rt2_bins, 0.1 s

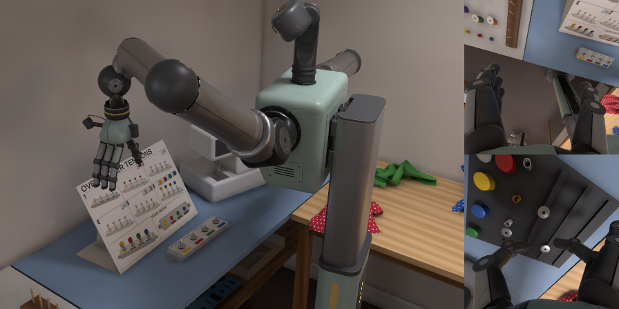R 232 -766 79, 1 1 -100, -94 -34 -1, 35, tips 0 -27 129, 23 103 129, 0 25 130, -23 103 129. L 410 338 428, 0 0 -100, 0 -100 0, 126, tips 0 76 145, 23 -74 147, 0 -74 147, -23 -74 147. Base. Camera -312 1330 1047, 35 -83 -43, -92 -40 2

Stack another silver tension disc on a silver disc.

0 129 121 118 128 128 128 184 128 128 128 128 128 128 128 128 128 128 128 128 128 128 128 128 128 128 0 128 128 128 128 128 128 128 128 128 128 128 128 128 128 128
